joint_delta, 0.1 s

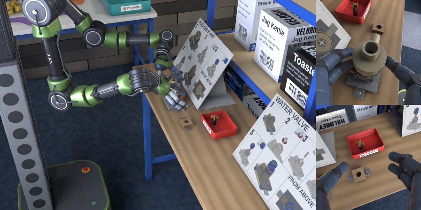R joints 33 -4 121 52 -84 64, 548 -385 1012, 74 -21 -64, -28 -96 0, 70, tips 0 -44 145, 12 43 146, -12 43 147. L joints -21 32 60 62 -104 21, 583 -169 944, 15 -78 -61, -98 -20 1, 50, tips 0 35 145, 12 -33 146, -12 -32 146. Torso joints 667. Base. Camera 55 -1584 1904, 25 78 -58, 95 -31 -1

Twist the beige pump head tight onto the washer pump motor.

R500499501500500500501t500500500i500500500m500500500 L516474566514476534504t500503500i500497500m500497500 B500500500
